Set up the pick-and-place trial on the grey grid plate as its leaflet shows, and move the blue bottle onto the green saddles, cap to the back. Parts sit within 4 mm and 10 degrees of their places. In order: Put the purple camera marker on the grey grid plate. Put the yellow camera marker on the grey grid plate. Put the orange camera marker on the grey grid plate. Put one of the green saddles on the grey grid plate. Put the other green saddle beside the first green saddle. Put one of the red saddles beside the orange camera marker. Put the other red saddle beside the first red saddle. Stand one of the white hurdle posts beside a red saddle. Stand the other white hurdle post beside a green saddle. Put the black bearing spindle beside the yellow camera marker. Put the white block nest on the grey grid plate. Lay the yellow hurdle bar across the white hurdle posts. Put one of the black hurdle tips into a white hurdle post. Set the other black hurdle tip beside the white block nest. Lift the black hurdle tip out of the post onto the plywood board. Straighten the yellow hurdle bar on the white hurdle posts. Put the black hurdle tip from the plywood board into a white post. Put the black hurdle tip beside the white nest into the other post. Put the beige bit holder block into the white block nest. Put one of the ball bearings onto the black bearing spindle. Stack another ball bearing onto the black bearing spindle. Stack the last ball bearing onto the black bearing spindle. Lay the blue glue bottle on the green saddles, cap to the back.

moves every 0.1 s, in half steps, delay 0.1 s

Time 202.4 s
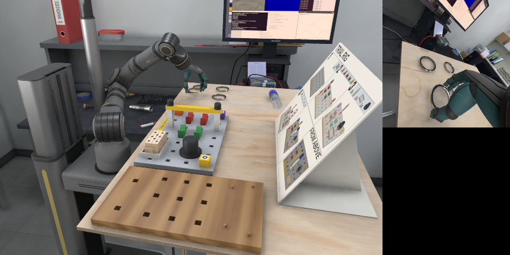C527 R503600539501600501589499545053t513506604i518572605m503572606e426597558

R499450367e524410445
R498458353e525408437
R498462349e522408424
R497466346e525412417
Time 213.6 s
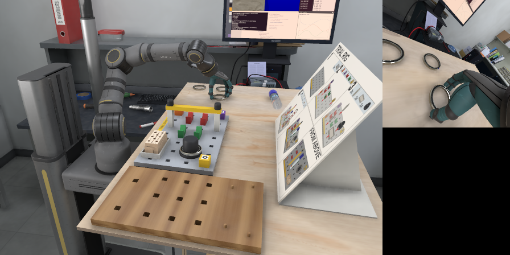C527 R527607535501600501589499545055t513504604i517573605m503571605e431574541

Rt500508500
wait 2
R499498497
R499490497
R499482497e504502502
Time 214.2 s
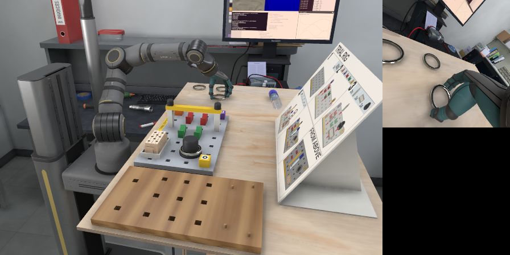C527 R527606535501600501589499545053t513506604i517572605m503572605e431574541

R501466498e507500499
R501452494e509496493
R497434481e512486483
R493420462e513478475
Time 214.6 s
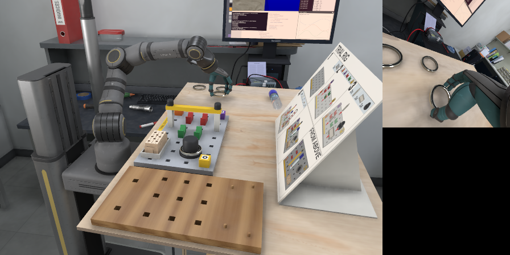C527 R527602535501600501589499545053t513506604i517572605m503572605e432574541

R484418430e512472466
R478424401e510468456
R472440379e508466451
R469454365e509466449
